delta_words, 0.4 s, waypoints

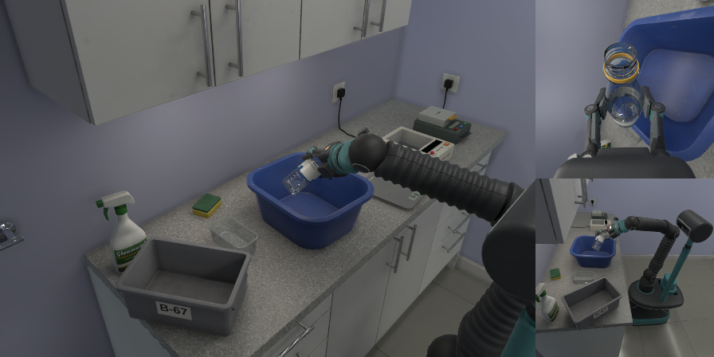R 121 543 927, -35 56 75, 65 72 -23, 49. Camera 760, 0 53 85, 100 0 0

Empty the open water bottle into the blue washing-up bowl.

R down 2 away 3 tipnear 1 cw 1 tipleft 1 close 4
